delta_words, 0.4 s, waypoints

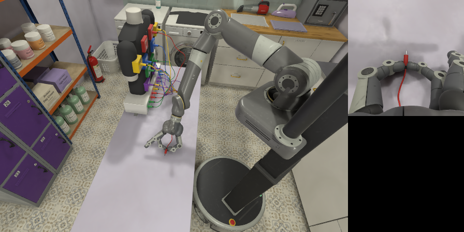R -14 871 488, -26 78 -57, -96 -16 22, 4, tips 0 -15 158, 30 109 169, 0 12 161, -30 107 171. Base. Camera 887, 3 76 64, 100 -3 0

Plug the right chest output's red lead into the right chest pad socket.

R left 13 up 79 away 4 tipaway 1 cw 4 close 4t500511493i500487507m500481488r500497501 B500500500
